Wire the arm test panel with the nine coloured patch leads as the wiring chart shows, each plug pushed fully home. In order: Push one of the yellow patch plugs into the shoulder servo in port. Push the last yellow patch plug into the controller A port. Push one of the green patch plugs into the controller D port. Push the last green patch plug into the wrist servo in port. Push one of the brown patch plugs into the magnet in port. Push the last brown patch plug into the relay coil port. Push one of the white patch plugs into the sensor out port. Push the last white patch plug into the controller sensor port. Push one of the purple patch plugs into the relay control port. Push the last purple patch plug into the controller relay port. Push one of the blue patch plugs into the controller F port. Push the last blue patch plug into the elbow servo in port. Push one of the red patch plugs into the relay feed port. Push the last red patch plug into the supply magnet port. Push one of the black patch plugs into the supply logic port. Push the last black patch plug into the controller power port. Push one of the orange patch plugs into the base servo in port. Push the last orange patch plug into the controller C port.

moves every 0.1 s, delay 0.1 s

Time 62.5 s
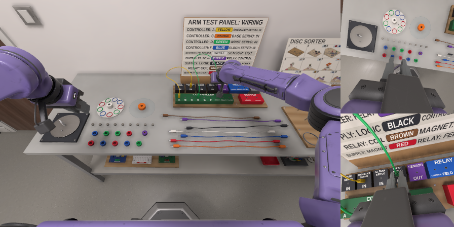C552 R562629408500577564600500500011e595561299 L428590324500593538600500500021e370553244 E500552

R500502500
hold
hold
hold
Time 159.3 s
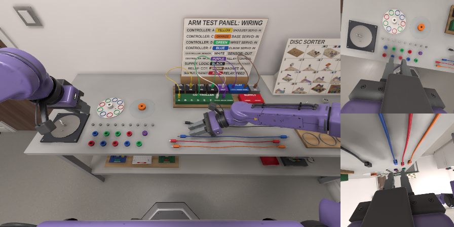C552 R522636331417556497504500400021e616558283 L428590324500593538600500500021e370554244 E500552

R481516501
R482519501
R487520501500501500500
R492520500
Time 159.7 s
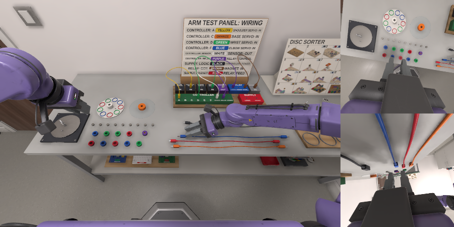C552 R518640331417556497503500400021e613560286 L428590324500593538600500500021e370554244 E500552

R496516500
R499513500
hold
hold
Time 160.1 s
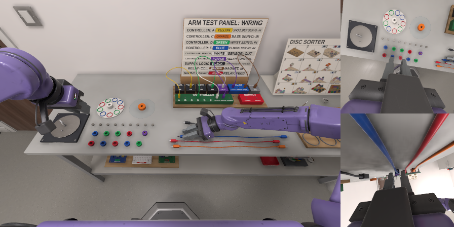C552 R516645331417556498503500400021e611563289 L428590324500593538600500500021e370554244 E500552

hold
R500501500500500500479
hold
hold
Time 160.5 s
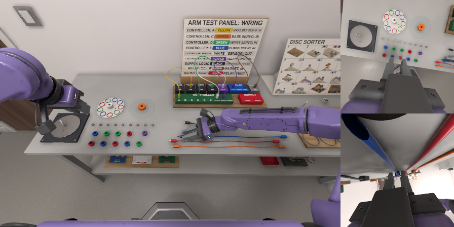C552 R516646332417556498503500400019e611564289 L428590324500593538600500500021e370554244 E500552

hold
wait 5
R500487500501500499500
R501473502502499498500
R504457505505495494500
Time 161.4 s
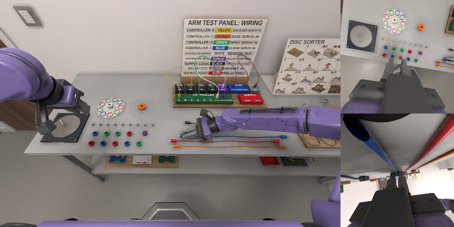C552 R516646331417556498503500400011e611564289 L428590324500593538600500500021e370554244 E500552

R507450508509491491500e494454490
R509454511512487487500e489454492
R511462514514485485500
R513473516515484484500
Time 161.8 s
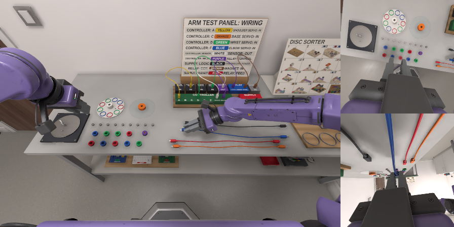C552 R517632333421562497509507401011e610552286 L428590324500593538600500500021e370554244 E500552

R514480517516484484500
R515486518516485484500
R515489519516485484500
R516492520516485484500
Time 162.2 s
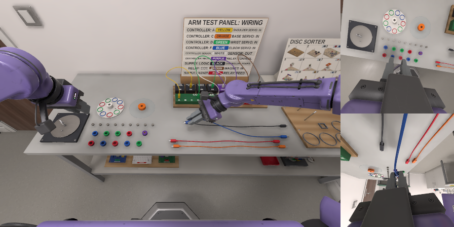C552 R521625338433574496527520406011e605542285 L428590324500593538600500500021e370554244 E500552

R517494521516484484500
R518496521516484484500
R520497522516484484500
R521498522516485484500
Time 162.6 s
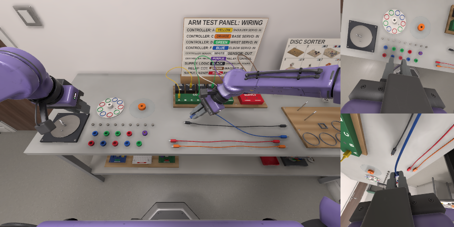C552 R526623344446584499546529416011e600536286 L428590324500593538600500500021e370554244 E500552

R522499523516485484500
R524500522515485484500
R525501523515485484500
R526500522516485484500e493493499
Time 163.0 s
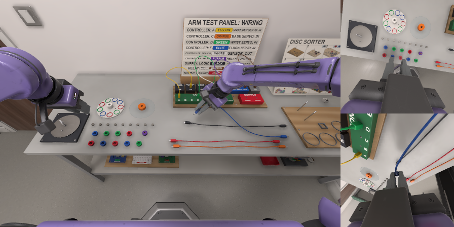C552 R533623351460591506563533430011e596533286 L428590324500593538600500500021e370554244 E500552

R527500521516484484500
R529500520516484484500
R529499519516484484500
R529499519516485484500
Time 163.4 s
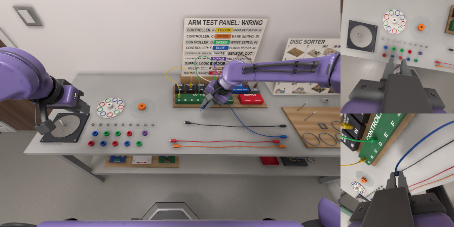C552 R540623357473595516579531447011e594531286 L428590324500593538600500500021e370554244 E500552

R528498519516485484500
R526499519516485484500
R524499520516485484500
R520500522516485484500
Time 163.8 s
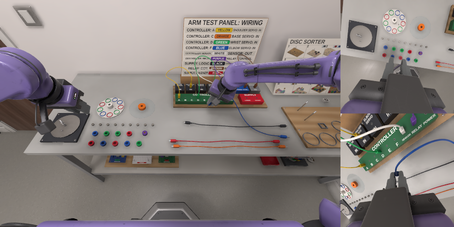C552 R549623363485595529590525465011e593528284 L428590324500593538600500500021e370554244 E500552

R517501525516485484500e487495503
R513503528516485485500e483498507
R509506531515485485500
R506511535514486487500
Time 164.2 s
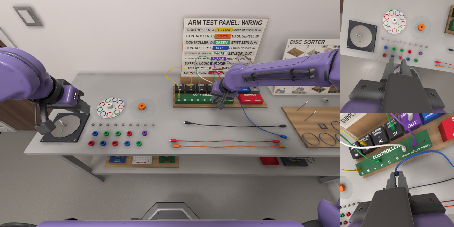C552 R555623370495590542598514483011e589527285 L428590324500593538600500500021e370554244 E500552

R503515537512488488500
R501518535509491492500
R500518531506495495500
R500513521
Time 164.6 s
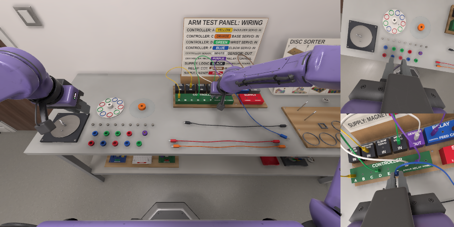C552 R556627381500585553600502497011e581529290 L428590324500593538600500500021e370554244 E500552

hold
hold
hold
hold
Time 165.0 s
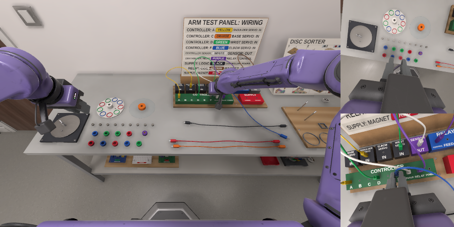C552 R556630386500583556600500499011e579532293 L428590324500593538600500500021e370554244 E500552

hold
hold
hold
hold
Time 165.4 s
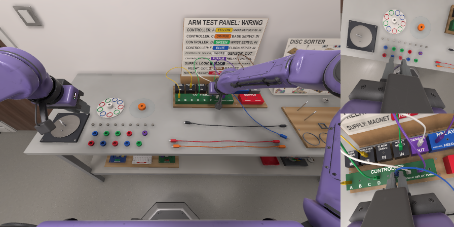C552 R556630386500583556600500499011e579532293 L428590324500593538600500500021e370554244 E500552

hold
R500501500
R500503500
R500505500
R500506500
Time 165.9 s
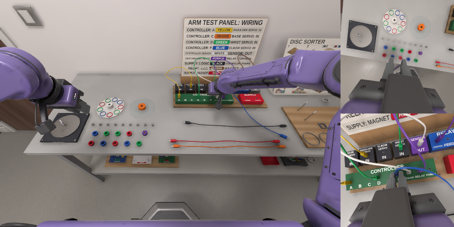C552 R556630386500583556600500499011e579532294 L428590324500593538600500500021e370554244 E500552

R500507500
R500507500
R500508500
R500509500
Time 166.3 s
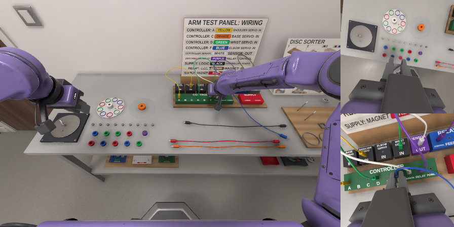C551 R556632386500583556600500499011e578533294 L428590324500593538600500500021e370554244 E500552

R500512500e500506504
R500514500
R500516500
R501502502500500500500
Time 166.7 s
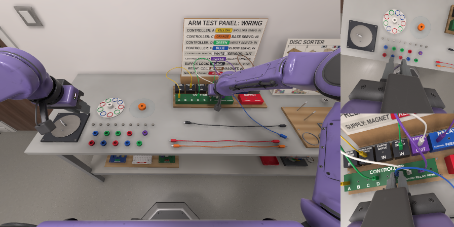C551 R556633387500581558600501499011e576533295 L428590324500593538600500500021e370554245 E500552

R500497499498500500500
R500495499
hold
hold
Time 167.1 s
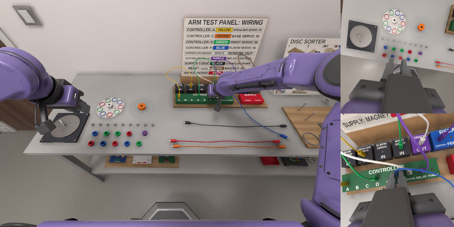C552 R556633386500583556600500499011e577534294 L428590324500593537600500500021e370554244 E500552

hold
hold
hold
hold
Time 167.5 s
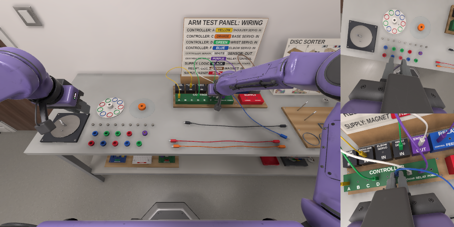C552 R556632387500582557600500499011e577533295 L428590324500593538600500500021e370554244 E500552

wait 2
R500501498
R500501497501500499500
R500501497503499499500
R500501497504499499500
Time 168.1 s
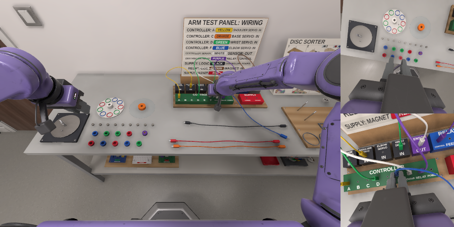C552 R556632386500582558600500499011e576533294 L428590324500593537600500500021e370554244 E500552

R500500497
R500500497502500500500
hold
hold
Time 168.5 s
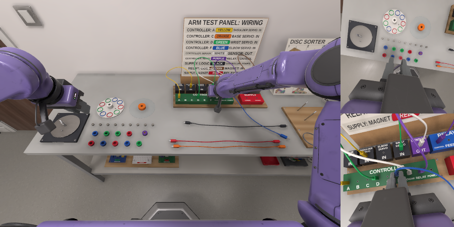C552 R556632386500579561600499500011e570531294 L428590324500593537600500500021e370554244 E500552

hold
hold
hold
R500501498
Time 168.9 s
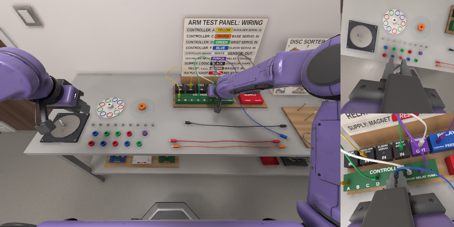C552 R556632386500579561600500500011e568530294 L428590324500593537600500500021e370554244 E500552

R500503498
R500506498500500500500
R500508498
R500509498
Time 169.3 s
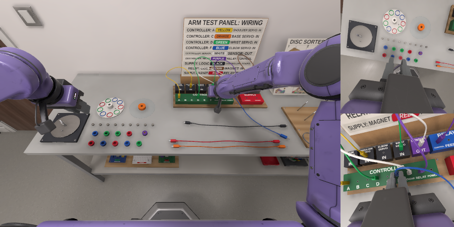C552 R556633386500579562600500500011e567530294 L428590324500593538600500500021e370554244 E500552

R500510498
R500510498
R500510498
R500511498
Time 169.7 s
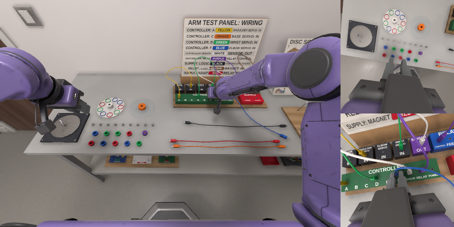C551 R556634386500578562600500500011e562530295 L428590324500593538600500500021e370554244 E500552

R501513498e481506503
R501514498e479507503
R501516498
R501514498
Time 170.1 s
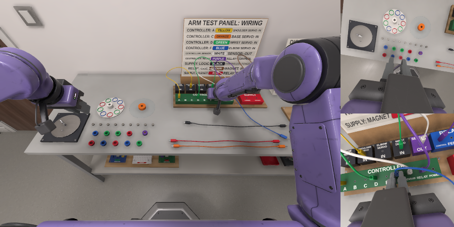C551 R556636387500578562600500500011e556532295 L428590324500593538600500500021e370554245 E500552

R500516498
R500518498
R500519498
R501503503499500500500
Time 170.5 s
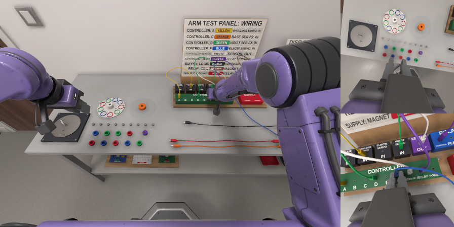C551 R556636387500577563600500500011e549533296 L428590324500593538600500500021e370554246 E500552

hold
hold
hold
hold
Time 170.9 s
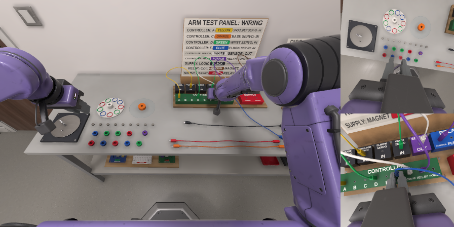C551 R556635387500578563600500500011e551532295 L428590324500593538600500500021e370554245 E500552

hold
hold
Re499501501
Re502501501
R501502502500500500510e504501501
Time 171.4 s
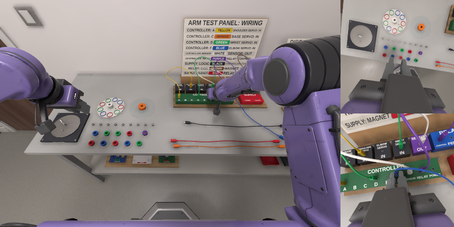C551 R556636387500578563600500500011e552532295 L428590324500593538600500500021e370554245 E500552

R501501502e507500501
Re506500501
R500498501
hold
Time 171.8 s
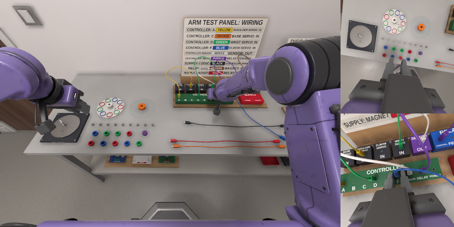C552 R556636386500578562600500500021e553532294 L428590324500593537600500500021e370554244 E500552

hold
R500494496
R500484487
R503472475498499499500
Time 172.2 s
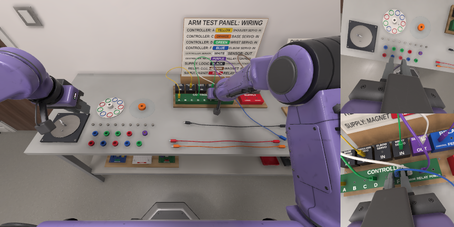C552 R556636387500578562600500500021e554532295 L428590324500593538600500500021e370554244 E500552

R506459462495498497500e561462467
R511457456491495494500e592467463
R515463455486491491500
R518474456482488489500
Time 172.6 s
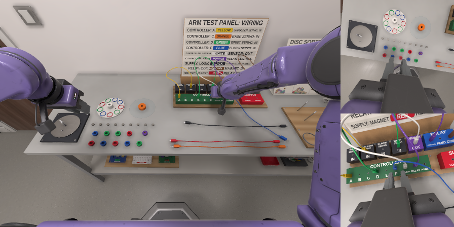C552 R558626378502580560600497501021e566522287 L428590324500593537600500500021e370554244 E500552

R519484460479487488500
R520491463477487487500
R521495465477487487500
R523498466477487487500
